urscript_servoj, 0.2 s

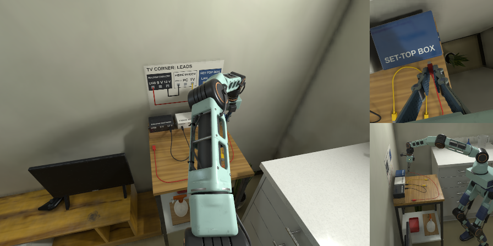R joints 32 66 -41 53 46 64 -47, 512 -521 88, 16 -8 -98, -36 -93 1, 12. Torso joints 350. Base. Camera -8 88 698, 65 -43 -63, -55 -84 0
servoj([0.5576, 1.1535, -0.7128, 0.9272, 0.8042, 1.1223, -0.8223])
rq_move(233)
set_torso([0.350])
set_base([0.000, 0.000, 0.0000])

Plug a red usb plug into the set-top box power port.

servoj([0.5703, 1.1792, -0.7115, 0.8673, 0.8013, 1.1434, -0.7943])
rq_move(255)
